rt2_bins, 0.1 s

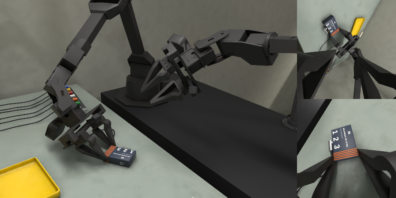R 365 -175 866, -39 48 -79, 81 59 -4, 45. L 271 -128 1015, 74 -40 -55, 62 7 78, 45. Camera 609 343 1257, -53 -75 -40, -82 58 0

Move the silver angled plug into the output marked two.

0 128 128 128 128 129 127 36 128 128 128 128 128 128 83
